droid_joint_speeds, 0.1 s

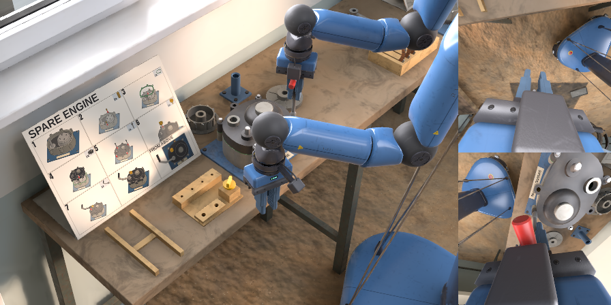R joints -27 11 100 0 -111 -63, 451 -27 200, 0 0 -100, 100 -1 0, 10. L joints 21 6 104 0 -110 -69, 441 355 187, 0 0 -100, -74 -67 0, 19. Torso joints 830. Base. Camera 245 1430 1402, 18 -70 -70, -97 -25 0

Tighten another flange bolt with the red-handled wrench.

[-0.01, -0.01, 0.01, -0.02, 0.01, 2.10, 1.00, 0.00, 0.00, 0.00, 0.00, 0.00, 0.00, 0.80, 0.000, 0.000, 0.000, 0.00]
